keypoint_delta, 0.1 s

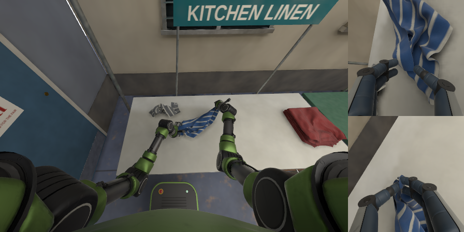R 392 777 628, 33 82 48, 60 21 -77, 0, tips 0 -17 142, 12 -4 144, -12 -4 143. L 50 835 463, 44 65 62, 5 67 -74, 32, tips 0 25 146, 12 -24 146, -12 -24 146. Base. Head 0 55. Camera 1678, 0 82 57, 100 0 0

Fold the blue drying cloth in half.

R500500500t500523488i500481488m500482489 L505514506499498502501504495t500500500i500501500m500501500 E500499
